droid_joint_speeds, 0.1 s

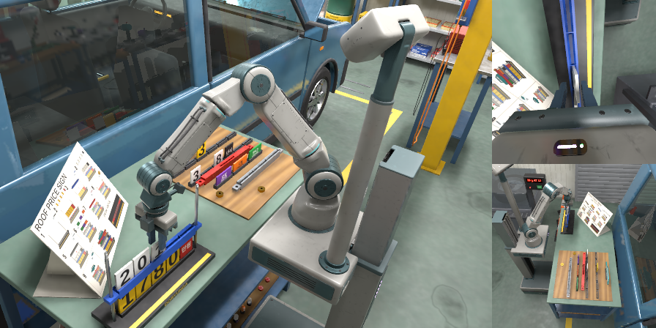R joints -32 35 32 101 -24 50 -15, 354 419 1020, 0 -1 -100, -100 1 0, 28. Torso joints 599. Base. Camera -256 1067 1905, 40 -72 -56, -84 -53 9

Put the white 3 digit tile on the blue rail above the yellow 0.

[0.20, -0.24, 0.11, -0.04, 0.16, 0.26, -0.22, 0.75, 0.000, 0.000, 0.000, 0.00]
